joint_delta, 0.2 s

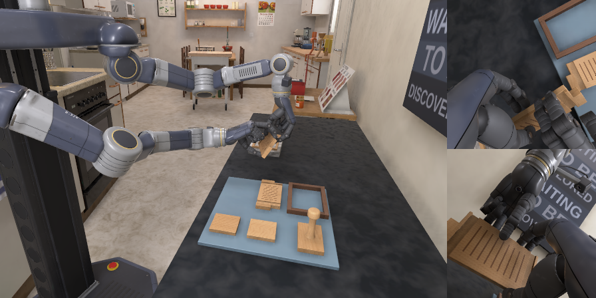R joints -45 59 -69 36 -48 -58 104, 519 361 131, 78 30 -55, 47 29 83, 62, tips 15 8 124, 24 85 126, 7 85 125, -10 43 56, -22 42 51. L joints 54 77 -62 59 67 -100 21, 523 412 144, -48 -27 -83, -79 -27 54, 26, tips 15 -26 124, 23 -67 125, 6 -67 125, -10 -40 66, -22 -39 60. Torso joints 489. Camera 751 -496 477, -38 84 -39, 91 42 2

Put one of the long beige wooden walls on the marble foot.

R501500500501500500500485t504537493i498481498m499481496r500500500l500500500 L504494499508498501503494t500498500i500504500m500504500r500500500l500500500
